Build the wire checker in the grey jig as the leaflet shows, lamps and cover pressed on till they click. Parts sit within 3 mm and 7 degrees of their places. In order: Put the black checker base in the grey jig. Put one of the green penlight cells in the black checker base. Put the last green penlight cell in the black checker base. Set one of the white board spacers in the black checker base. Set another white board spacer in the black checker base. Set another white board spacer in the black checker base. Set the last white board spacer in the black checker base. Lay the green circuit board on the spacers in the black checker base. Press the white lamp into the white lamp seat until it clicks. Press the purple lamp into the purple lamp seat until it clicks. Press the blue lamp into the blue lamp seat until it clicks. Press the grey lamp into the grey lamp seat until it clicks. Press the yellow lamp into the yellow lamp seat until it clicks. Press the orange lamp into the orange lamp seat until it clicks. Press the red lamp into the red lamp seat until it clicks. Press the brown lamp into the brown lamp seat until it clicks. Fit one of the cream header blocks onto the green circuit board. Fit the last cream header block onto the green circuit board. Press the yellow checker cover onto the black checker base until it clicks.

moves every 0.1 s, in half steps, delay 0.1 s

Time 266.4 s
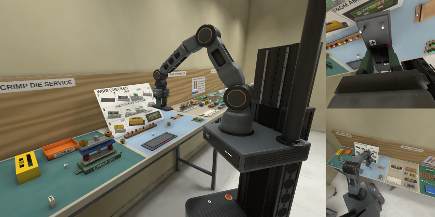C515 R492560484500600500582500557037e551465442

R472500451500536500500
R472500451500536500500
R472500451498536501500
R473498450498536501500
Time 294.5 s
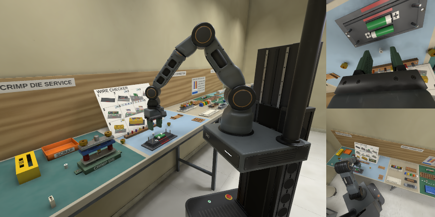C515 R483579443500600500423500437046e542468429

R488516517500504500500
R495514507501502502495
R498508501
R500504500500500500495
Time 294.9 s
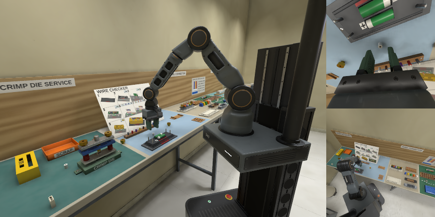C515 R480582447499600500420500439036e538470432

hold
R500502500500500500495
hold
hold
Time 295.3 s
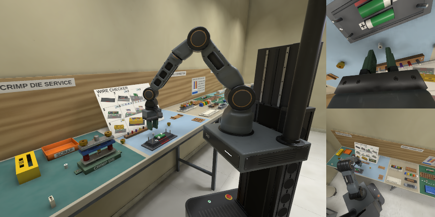C515 R480582447500600500421500439026e538471432

hold
R503522498
R505542496
R502546496
R502538499
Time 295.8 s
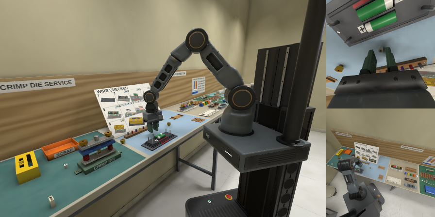C515 R481588446500600500421500439026e534474432

R500520500
R500506500
hold
R500500500500500500495
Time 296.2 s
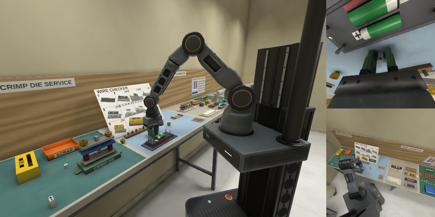C515 R481592446500600500421500439026e532475433

hold
hold
hold
R500500500500500500495
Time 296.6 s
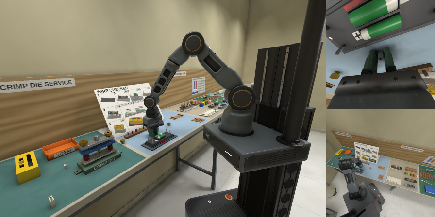C515 R481592446500600500421500439021e532475433

hold
R500500500500500500495
hold
R500500500500500500497
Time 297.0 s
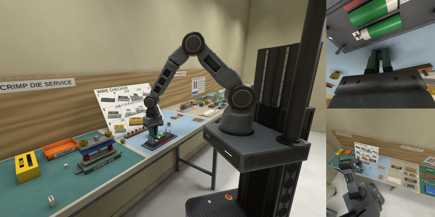C515 R481592446500600500421500439011e532475433

hold
R500500500500500500497
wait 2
R500494500
R500486497500502500500
R501466482500510500500
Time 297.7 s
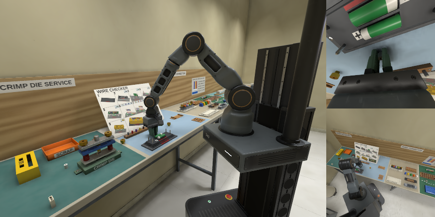C515 R481591446500600500420500439011e533474433

R500448462500520500500
R500440442500526500500
R499440427499530498500
R499448422499530498500
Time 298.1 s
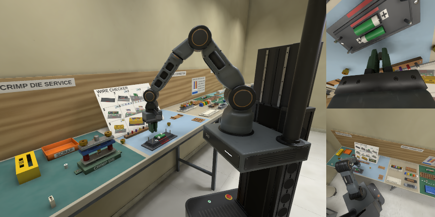C515 R481580436500600500412500453011e541468426

R500460426500528500500
R499482447500520500500
R499502470499510498500
R499510488
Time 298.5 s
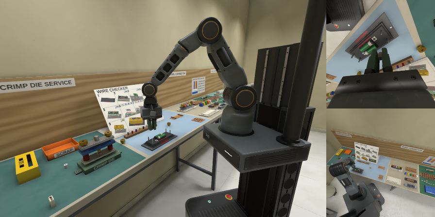C515 R481573422500600500405500469011e544466421

R499508498
R500504500
hold
hold
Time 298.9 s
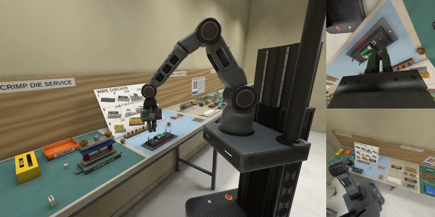C515 R481575421500600500405500470011e543466420

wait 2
R490512497
R481522495
R478524495
R483522495501500502500
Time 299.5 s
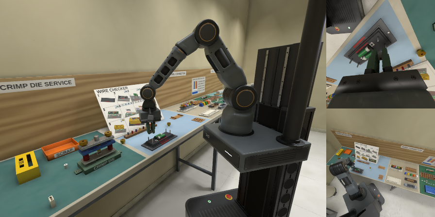C515 R478578421501600500405501470011e539469420

R490530497
R496538498
R499536498
R500526500
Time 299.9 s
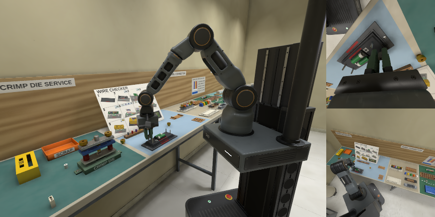C515 R476585420500600500405500470011e534473420

R500514500
R500504500500500500511
hold
hold
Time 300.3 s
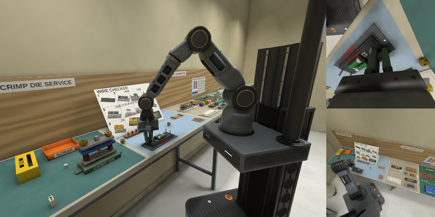C515 R476587420500600500405500470011e533473420

hold
hold
hold
R500480500
R502458506500502500504
